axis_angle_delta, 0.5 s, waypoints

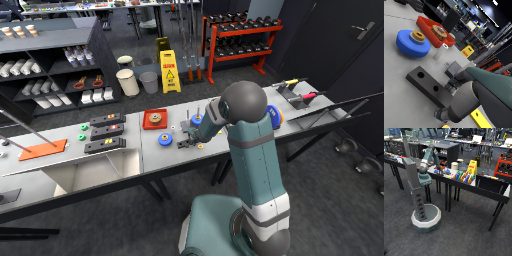R 474 276 800, 0 0 -100, 85 52 0, 49, tips 15 15 124, 21 79 125, 4 79 126. Base. Head 11 53. Camera 13 188 1543, 60 12 -79, 19 -98 0

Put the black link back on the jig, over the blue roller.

position: 0.0 0.0 -0.1; gripper: 3.7; thumb: 0.0 0.5 0.0; index: 0.0 -0.5 0.0; middle: 0.0 -0.7 0.0
base: 0.0 0.0 0.0
